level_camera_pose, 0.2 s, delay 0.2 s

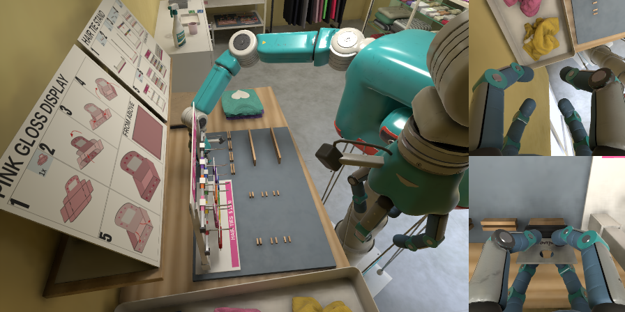R -150 776 717, 1 100 0, -64 1 -77, 19, tips 0 -17 123, 16 0 122, 0 16 122, -16 0 122. L 179 310 175, 0 100 0, -57 0 82, 42, tips 0 28 123, 28 0 123, 0 -28 123, -28 0 123. Base. Camera 861, -2 72 69, 100 3 0
R463694429501600500436501423019t500500500i500500500m500500500r500500500 L545577294500600500443500582042t500500500i500500500m500500500r500500500 B500500500

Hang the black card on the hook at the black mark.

R463695429501600500436501423020t500502501i499500501m500499501r501500501 Li501500500m500499500r499500500
